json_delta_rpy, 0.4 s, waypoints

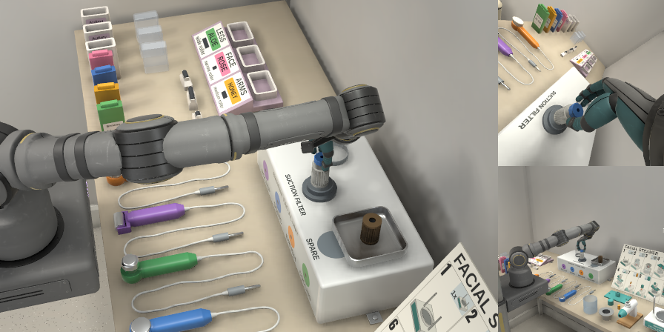R 588 0 84, -1 0 -100, 0 100 0, 34, tips 13 16 105, 18 63 106, 3 63 105. Base. Camera 249 -866 960, 17 70 -70, 97 -25 -1

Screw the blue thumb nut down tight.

{"arm": {"position": {"x": 0.4, "y": -0.1, "z": 0.2}, "rotation": {"roll": -0.1, "pitch": 0.1, "yaw": 0.0}, "grip": 0.28, "thumb": {"thumb_x": 0.0, "thumb_y": 6.0, "thumb_z": 0.0}, "index": {"index_x": 0.0, "index_y": -7.0, "index_z": 0.0}, "middle": {"middle_x": 0.0, "middle_y": -5.0, "middle_z": 0.0}}, "base": {"forward": 0.1, "left": 0.2, "turn_left": 0.0}}
